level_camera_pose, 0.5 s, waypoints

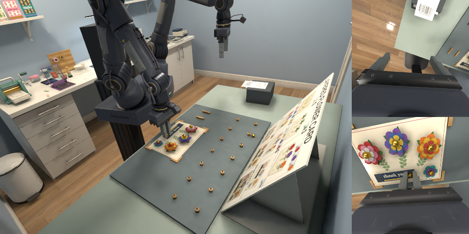R -101 492 661, 0 100 0, -65 0 -76, 12. L 211 294 1045, 0 100 0, -36 0 -93, 110. Base. Camera 522, -7 53 84, 99 13 0
R475623415500600500435500424012 L553573511500600500464500407110 B500500500

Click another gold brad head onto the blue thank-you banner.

R475624416500600500435500424008
